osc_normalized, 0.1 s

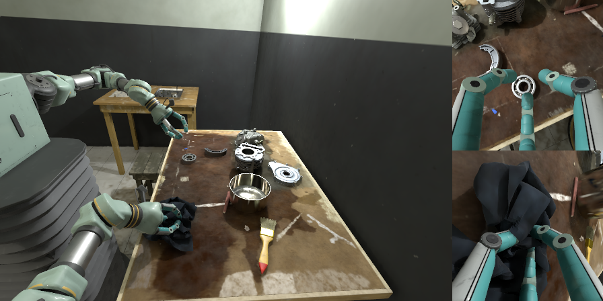R 489 -3 18, 58 49 -66, 81 -45 38, 3, tips 0 -8 148, 7 6 149, -8 7 148. L 474 354 151, 68 -22 -70, -6 -97 25, 35, tips 0 26 147, 22 -13 147, -22 -13 147. Camera 593 -472 556, 9 86 -51, 100 -7 5

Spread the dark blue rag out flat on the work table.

[-0.041, 0.053, 0.000, 0.000, 0.000, 0.000, 0.99, 0.000, 0.000, 0.000, 0.000, 0.000, 0.000, 0.000, 0.000, 0.000, 0.000, 0.000, 0.000, 0.000, 0.000, 0.000, 0.51, 0.000, 0.000, 0.000, 0.000, 0.000, 0.000, 0.000, 0.000, 0.000]
